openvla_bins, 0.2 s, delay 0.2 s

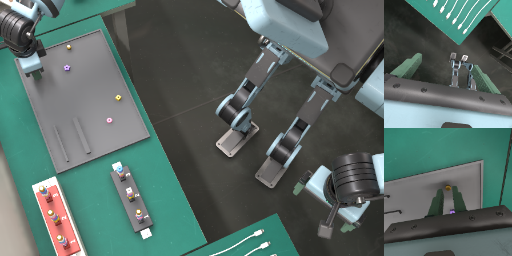R -426 -154 1411, -5 39 92, -43 -84 34, 20. L 270 165 1077, -4 39 92, -77 -60 22, 110. Base. Camera 2099, 4 -39 -92

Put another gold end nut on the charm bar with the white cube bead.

128 131 135 128 128 128 47 128 128 128 128 128 128 255 128 128 128
